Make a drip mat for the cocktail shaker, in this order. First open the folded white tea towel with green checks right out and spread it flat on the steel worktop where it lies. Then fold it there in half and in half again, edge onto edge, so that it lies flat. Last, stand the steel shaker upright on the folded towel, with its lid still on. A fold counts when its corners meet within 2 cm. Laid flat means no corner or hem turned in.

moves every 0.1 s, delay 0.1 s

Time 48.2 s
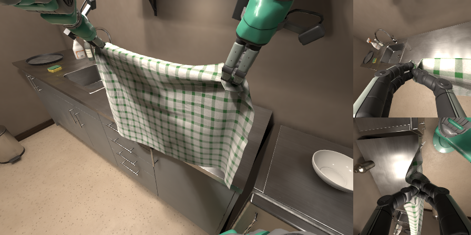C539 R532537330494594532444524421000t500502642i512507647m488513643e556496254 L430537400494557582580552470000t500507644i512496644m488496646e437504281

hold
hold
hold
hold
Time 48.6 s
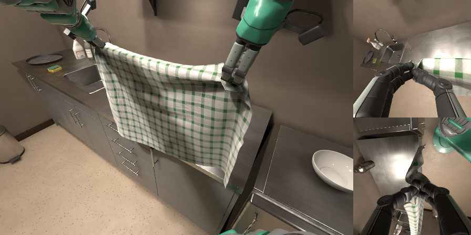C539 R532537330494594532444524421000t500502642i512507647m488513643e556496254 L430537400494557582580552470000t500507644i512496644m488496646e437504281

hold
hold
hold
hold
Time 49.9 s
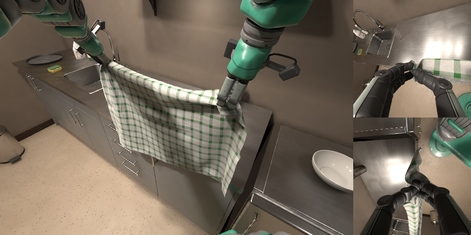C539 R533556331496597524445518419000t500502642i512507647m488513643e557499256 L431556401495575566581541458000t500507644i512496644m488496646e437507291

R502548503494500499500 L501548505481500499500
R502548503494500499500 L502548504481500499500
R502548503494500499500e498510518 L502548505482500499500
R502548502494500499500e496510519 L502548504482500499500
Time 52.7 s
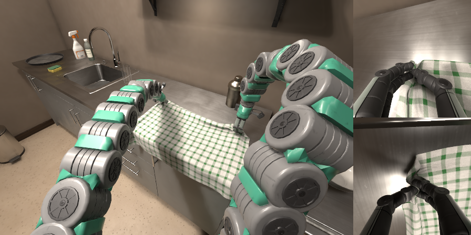C539 R583640403499600500445499417000t500502642i512508647m488513643e579539348 L480641474514565575585531457000t500507644i512496644m488496646e461579361

R525502538 L525502536519500496500
R524502536 L524504534517500496500
R521502532 L520502531516500496500
R516501524 L515501523513500497500
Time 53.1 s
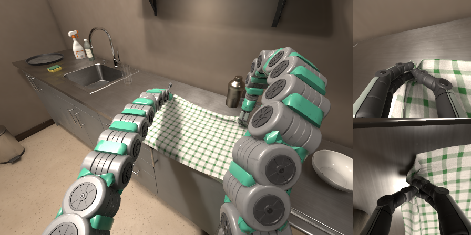C539 R592641417499600500445499417000t500502642i512508647m488513643e580545359 L490642487517547586586535464000t500507644i512496644m488496646e466593366

R510500514 L509501514508500499500
R504500507 L504500507505500500500
L501499502
R500500500
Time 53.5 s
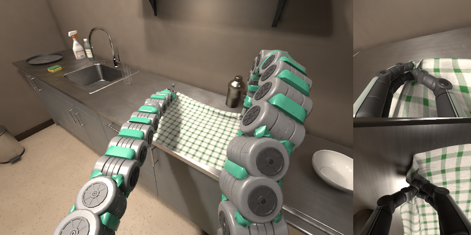C539 R596641422500600500445500417000t500502642i512508647m488513643e580549365 L494642493518538591587537467000t500507644i512496644m488496646e469604368

hold
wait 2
L499499501
hold
hold
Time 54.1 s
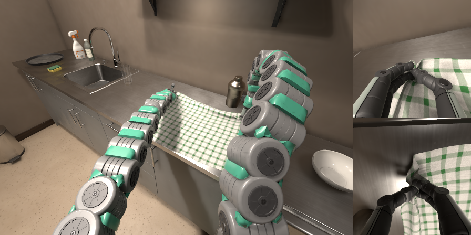C539 R596641422500600501445501417000t500502642i512507647m488513643e580549365 L493642493518538591587537468000t500507644i512496644m488496646e469604368

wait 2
R501501502t500526479i500471483m500482492 L501499502t500469478i500520488m500527483
R502501503t500504494i500492493m500496498 L502498504t500489492i500502497m500506494
R503501504t500475503i500516500m500513503 L502499504t500517501i500479502m500480500
R503501504t500464504i500526500m500520503 L502499504t500527502i500471503m500472501
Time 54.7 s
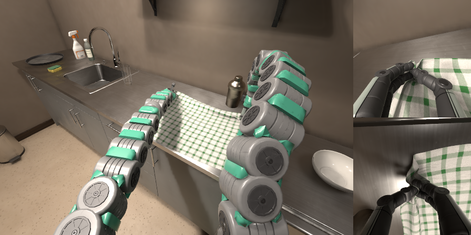C539 R596642423500600500445500417000t500502642i512507646m488513643e580550366 L494641494518537591587537468000t500507644i512496644m488496646e469605369

R502501504t500460504i500528500m500522503 L502499503t500531503i500470503m500469501
R502500503t500479501i500516500m500512501 L502499503t500518501i500484501m500482500
R502500502500500500500t500494500i500506500m500504500 L502498502t500506500i500495500m500494500
L502498501t500499500
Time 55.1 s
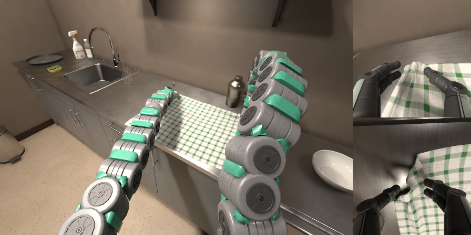C539 R597642425500600500445500417052t500464645i512533646m488533646e580551367 L495641495518538591587537467051t500535645i512467647m488467647e470609370

R500500501i500499500
Rt500501500i500499500
L500501500
hold
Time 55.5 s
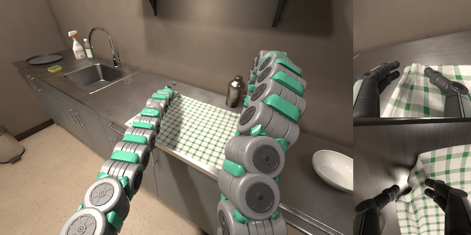C539 R598642425500600500445500417051t500465645i512533646m488533646e580552368 L495640495518537591587537468051t500534645i512466647m488467647e470610370

hold
hold
L500501500
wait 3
R500495500 L501496500502500499500
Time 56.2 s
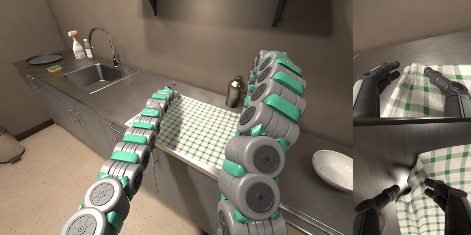C539 R598642425500600500445500417051t500465645i512533646m488533646e580552368 L495641495518537591587537468050t500534645i512466647m488467647e470610370

R501488501 L501490500505500498500
R501480502 L501480501509500498500
R501475502500501500500 L502474500511500497500
R500476501500504500500 L503477496509500498500
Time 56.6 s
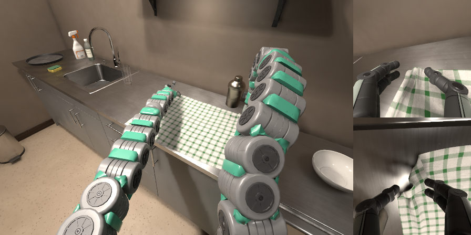C539 R598637425500600500445500417051t500465645i512533646m488533646e579550368 L495636496519530594588538470050t500534645i512467647m488467647e470606369

R499480500500508500500 L504482491505500499500
R497489498499512500500 L506488485499500500500
R495496496499516500500 L507497480493500501500
R494500495500518500500 L506498477491500502500
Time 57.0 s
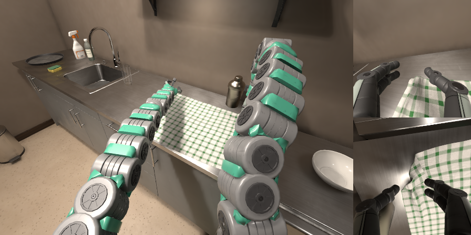C539 R597629425500600500433500426051t500465645i512533646m488533646e577546367 L498628490519524595588538472050t500534645i512467647m488467647e473593363

R494500496500518500500 L507501476490500503500
R494500496500518500500 L507501476489500502500
R494501495500518500500 L507500476489500502500
R494501495500518500500 L508502476489500503500
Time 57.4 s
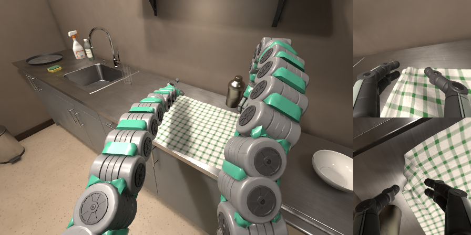C539 R595629423500600500417500444051t500465645i512533646m488533646e577544365 L500628481519536591587536468050t500534645i512467647m488467647e475585358

R494501495500518500500 L507502476489500503500
R493501495500518500500 L507501476489500502500
R493500496500518500500 L507500477489499502500e510488487
R494499496500518500500 L507502477489499503500e510490488
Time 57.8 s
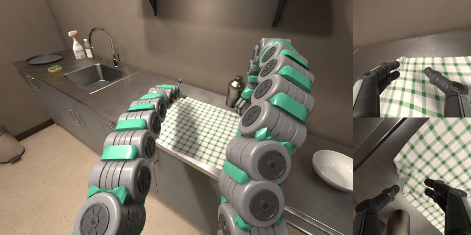C539 R592629421500600500405500469051t500465645i512533646m488533646e576543362 L503629470518551584586533461050t500534645i512467647m488467647e478577351

R495499496500518500500 L506502476489500503500e508487490
R494500496500518500500 L507499476489500502500
R494501495500518501500 L507499477489499502500
R494501495500518501500 L507500477489499503500
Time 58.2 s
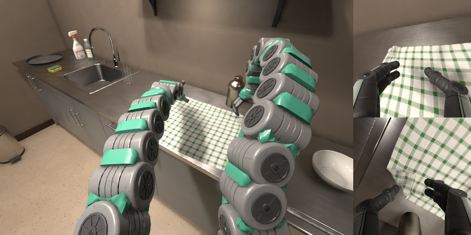C539 R589629419501600500400501497051t500465645i512533646m488533646e576541360 L506630459516564575585530457050t500534645i512467647m488467647e481572346

R494501495500518500500 L506501477489500503500
R494501495500518500500 L506502476489500502500
R495501495500518500500 L507502476489500502500
R494500495500518500500 L508501476489500502500
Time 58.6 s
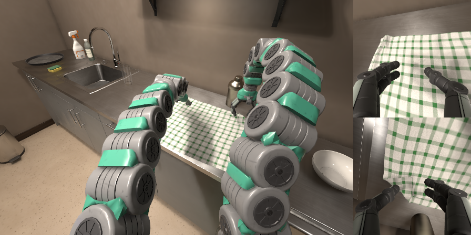C539 R587629417500600500403500524051t500465645i512533646m488533646e575540358 L509631448513575564584526453050t500534645i512467647m488467647e484566343

R494500496500518500500 L508501476489500502500
R494500496500518501500 L508502477489500503500
R494500496500518501500 L507502477489500503500
R494500496500517500500 L507501477489500502500
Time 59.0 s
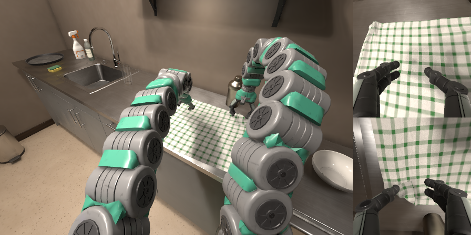C539 R584630415500600500415500553051t500465645i512533646m488533646e575538356 L513632436510586550583520449050t500534645i512467647m488467647e488562341

R494500496500517500500 L507501477489500502500
R494500495500518500500 L507502476489500502500
R494501495500519500500 L508502477489500502500
R494501495499518500500 L507502477489500502500
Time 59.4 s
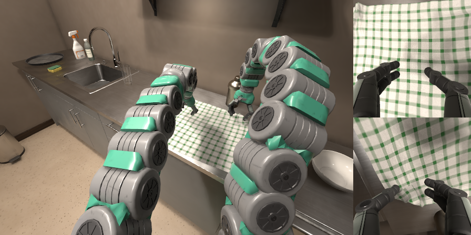C539 R581630413501600501433500574051t500465645i512533646m488533646e573536354 L516632425507593536583514446050t500534645i512467647m488467647e492561340

R494501495499518500500 L507503476489500503500
R494501495500518500500 L508502477489501502500
R494500495500518501500 L508501477489500502500
R494500496500518501500 L507501477489500502500
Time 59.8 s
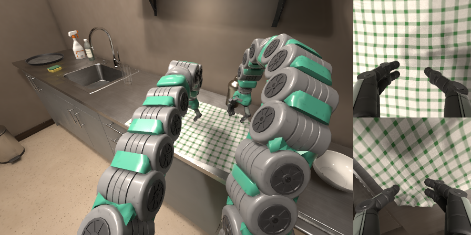C539 R579630411501600500453500588051t500465645i512533646m488533646e572535353 L518634415505597522582509444050t500534645i512467647m488467647e495561340

R494501496500518500500 L507502477490500502500
R494501496500517500500 L506502479490500502500
R495500496500515500500 L506501481491500502500
R496500497500511500500 L505502486493500502500e505505504
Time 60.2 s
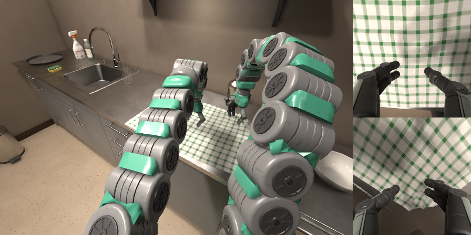C539 R576630409500600500479500598051t500465645i512533646m488533646e570534352 L521634405501600507582503443050t500534645i512467647m488467647e499562340

R498500498500507500500 L503502490495500501500e502502504
L500501496e500502503
R499499500 L501500499499500500500e500502502
hold
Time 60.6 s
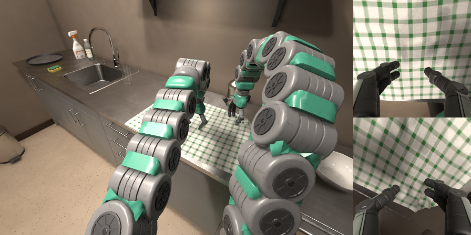C539 R575630408500600500491500600051t500465645i512533646m488533646e569533351 L523635400500600500582500443050t500534645i512467647m488467647e500563341

R500500500
L499500500
hold
R502502501499503500500 L502502499
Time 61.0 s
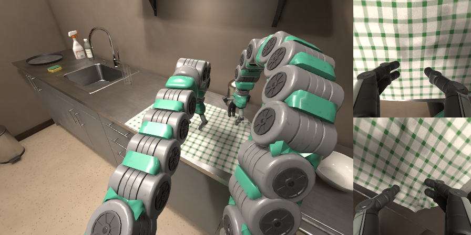C539 R575630408500600500490500600051t500465645i512533646m488533646e569533351 L523635400500600500582500443050t500534645i512467647m488467647e500563342

R506507501497507501500 L507505498
R509512502495511501500 L512507496
R512515502493515501500 L516509495
R512516501493516500500 L517511494
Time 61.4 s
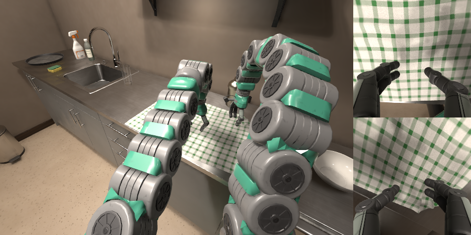C539 R577633409499600496500504600051t500465645i512533646m488533646e570536355 L525636399500600500582500443050t500534645i512467647m488467647e502564341

R511515502494514500500 L515512494
R508517502495510500500 L510513496
R504517500 L504514499
R505513501500501499500 L500512500
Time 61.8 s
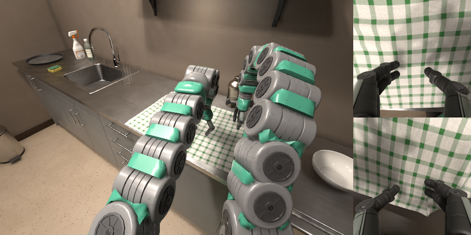C539 R582640409497599486521514597051t500465645i512533646m488533646e573543363 L532642397500600500582500443050t500534645i512467647m488467647e506566340

R511508504 L500508500
R518504508 L500504500
R524502510
R526501510
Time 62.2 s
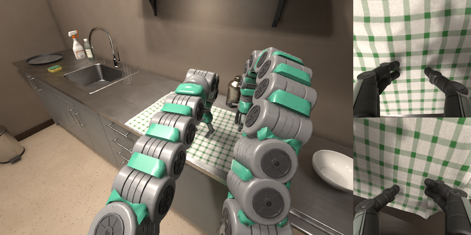C539 R586644411497599486522514597051t500465645i512533646m488533646e576546366 L532645397500600500582500443050t500534645i512467647m488467647e506567340

R526501509
R526500511
R526500512m500501501
R525501510
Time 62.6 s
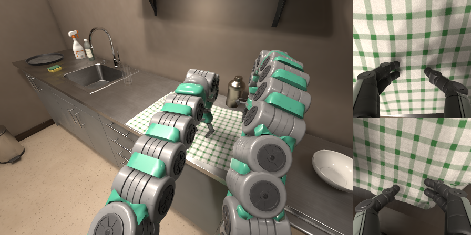C539 R598644416497599486522514597051t500465645i512533646m488533646e581551370 L532645397500600501582501443050t500534645i512467646m488467647e506567340

R526500510
R526500511
R526501511
R526501510
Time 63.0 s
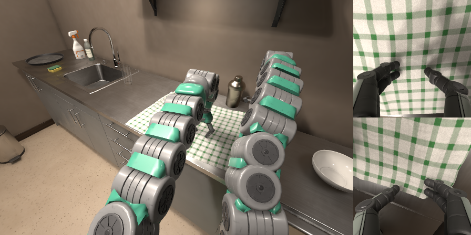C539 R610644420497599486522514597051t500465645i512533646m488533647e586557375 L532645397500600501582501443050t500534645i512467646m488467647e506567340

R527501511
R526499510
R523496509e515515510 L500502500
R515488505e516502504 L500500500
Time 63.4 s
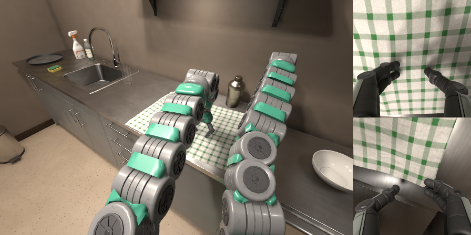C539 R621644425497599487522514597050t500465645i512533646m488533647e591566381 L532645397500600501582501443050t500534645i512467646m488467647e506567340

R505473500e511487496 L500496499
R491471496501497501500e501474489 L496493497m500501500
R478479494502492501500 L489491495
R468488494503488501500 L483491492
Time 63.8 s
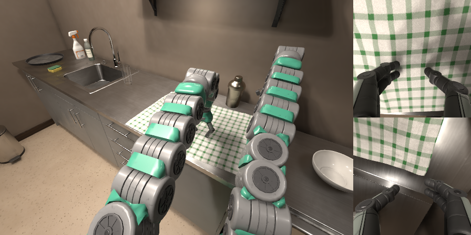C539 R623635425497599487520513597051t500465645i512533646m488533647e595562380 L531644396500600500582500443050t500534645i512467647m488467647e505566340

R460495495505485501500 L479490490m500500499
R457498494505484501500 L478488488m500499500
R455498493505483500500 L477489488m500499500
R455499494505483500500 L476489488
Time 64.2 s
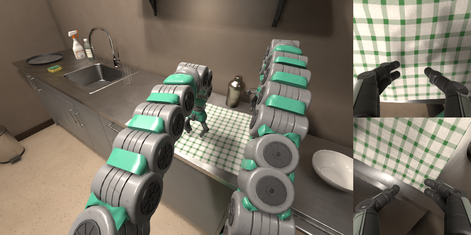C539 R607632423499600493499507600051t500465645i512533646m488533647e584547371 L523639392500600500582500443050t500534645i512467647m488467646e497556336

R455499498505482500500 L477490489
R457500505504482500500 L480492489
R461501515502482500500 L484494492
R465502525501481500500 L487499493
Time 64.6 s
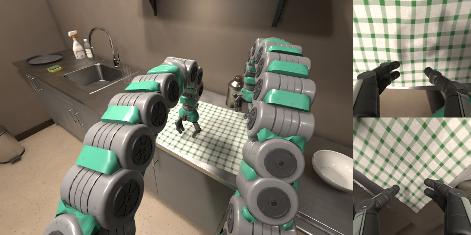C539 R587632422501600499472501596051t500465645i512533646m488533647e571540366 L513635387500600500582500443050t500534645i512467647m488467646e487548332

R467502529501481501500 L488501493
R466501530501482501500 L488499494
R466502528501482500500 L489499495
R467503529502481500500 L489500494
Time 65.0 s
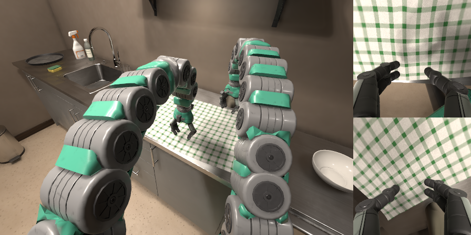C539 R572632434500600501446500584051t500465645i512533646m488533647e562544374 L507635384500600500582500443050t500534645i512467647m488467646e482544330

R466503529501481500500 L489501494
R468501528501482499500 L489500494
R472503523501485499500 L490499495
R480501517502489500500 L493499496
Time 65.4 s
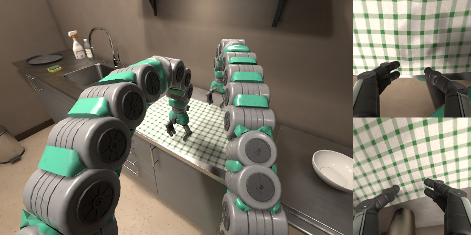C539 R557633447501600502424499565051t500465645i512533646m488533647e552552384 L502635382500600500582500443050t500534645i512467647m488467646e477542328

R489501508501494501500 L497500498
hold
R500501500500500500500
hold
